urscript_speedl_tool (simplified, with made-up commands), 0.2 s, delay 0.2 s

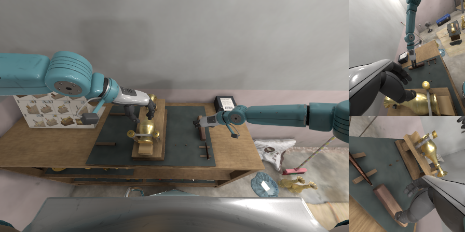R 166 564 369, 1 92 40, -100 0 3, 54, tips 15 12 125, 24 81 125, 7 81 125. L -111 331 250, 0 100 0, -87 0 -49, 27, tips 15 -26 125, 23 -67 126, 6 -68 126. Base. Head 0 52. Camera 643, 0 79 61, 100 0 0

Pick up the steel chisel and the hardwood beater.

right: speedl(in_tool([0.002, 0.001, 0.006, 0.00, 0.00, 0.00]), a=5)
right: rq_move(111)
right: set_thumb([0.000, 0.000, 0.000])
right: set_index([0.000, 0.000, 0.000])
right: set_middle([0.000, 0.000, 0.000])
left: speedl(in_tool([0.044, -0.070, 0.064, 0.00, 0.00, 0.17]), a=5)
left: rq_move(183)
left: set_thumb([0.000, 0.000, 0.000])
left: set_index([0.000, 0.000, 0.000])
left: set_middle([0.000, 0.000, 0.000])
set_base([0.000, 0.000, 0.00])
set_head([0.00, 0.00])
